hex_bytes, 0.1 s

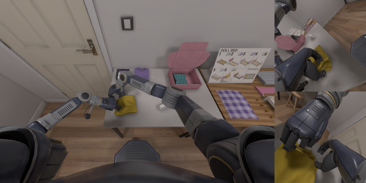R -164 652 383, 7 100 1, -100 7 -7, 32, tips 15 24 124, 24 71 125, 6 71 125, -10 40 66, -21 39 60. L -166 657 279, 14 99 10, -99 14 1, 32, tips 14 -23 124, 23 -70 125, 6 -70 126, -10 -40 66, -21 -39 59. Base. Head 0 56. Camera 1486, 0 83 56, 100 0 0

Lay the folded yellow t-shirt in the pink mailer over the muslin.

7EE80A7BC7DE7FC808A587FE7F48008008008008008118008008008008008008008168347B57B37F47EEA83800800800800800800800800800800800800800800800800800800800800
